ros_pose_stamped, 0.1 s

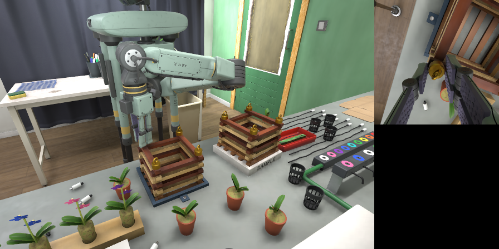R 538 -165 139, 0 0 -100, 93 37 0, 26. Base. Camera 1097 -297 471, -79 41 -46, 47 88 -1
pose: {position: {x: 0.5376, y: -0.1652, z: 0.1385}, orientation: {x: -0.562, y: -0.827, z: 0.000, w: 0.001}}
gripper: {position: 0.0263}
base: {forward: 0.0000, left: 0.0000, turn_left: 0.000}

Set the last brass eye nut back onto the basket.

pose: {position: {x: 0.5374, y: -0.1654, z: 0.1390}, orientation: {x: -0.585, y: -0.811, z: 0.000, w: 0.001}}
gripper: {position: 0.0373}
